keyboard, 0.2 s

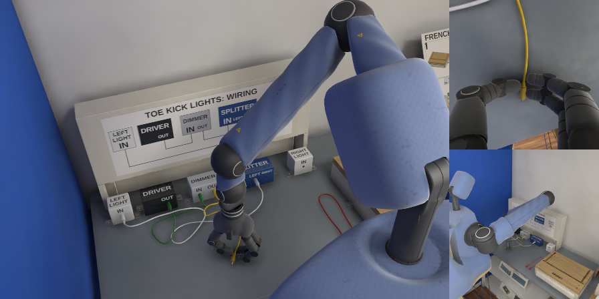R -26 1026 783, 0 100 -1, 97 0 -25, 8, tips 0 -17 159, 15 14 160, -15 14 160. Base. Camera 1030, -4 63 78, 100 6 0

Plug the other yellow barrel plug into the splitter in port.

> x8 thumb 0 3 0 index 0 -3 0 middle 0 -3 0
